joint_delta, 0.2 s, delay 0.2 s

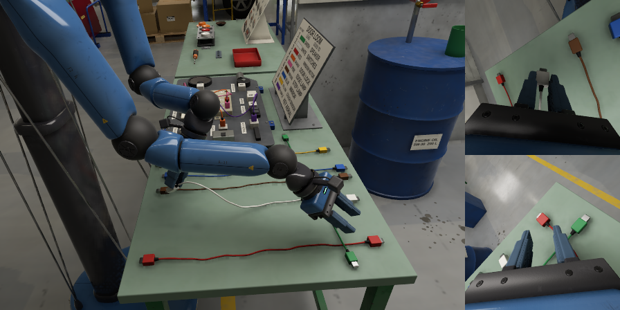R joints 4 16 71 -8 -39 -145, 698 -274 66, 74 -14 -66, -43 -85 -31, 37. L joints -46 7 93 32 -102 20, 264 -148 83, -41 -32 -85, 44 75 -50, 23. Torso joints 801. Base. Camera 469 -830 634, -5 82 -56, 100 4 -4

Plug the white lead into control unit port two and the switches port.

R459477503490572419500 L525429595469571273477 B500500500
